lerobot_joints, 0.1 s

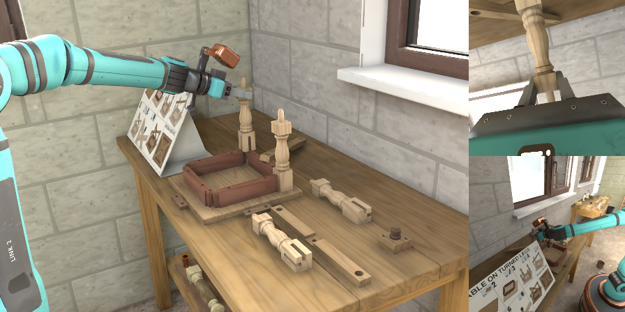R joints -47 -2 108 -75 34 88, 656 452 234, 91 17 -38, -18 98 1, 37. Base. Camera 333 -767 570, 21 90 -39, 97 -25 -7
{"j1.pos": -46.5, "j2.pos": -1.6, "j3.pos": 108.3, "j4.pos": -75.0, "j5.pos": 34.1, "j6.pos": 87.8, "grip.pos": 34, "forward.pos": 0.0, "left.pos": 0.0, "turn_left.pos": 0.0}

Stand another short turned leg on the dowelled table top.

{"j1.pos": -46.5, "j2.pos": -1.6, "j3.pos": 108.6, "j4.pos": -75.3, "j5.pos": 34.3, "j6.pos": 87.9, "grip.pos": 23, "forward.pos": 0.0, "left.pos": 0.0, "turn_left.pos": 0.0}
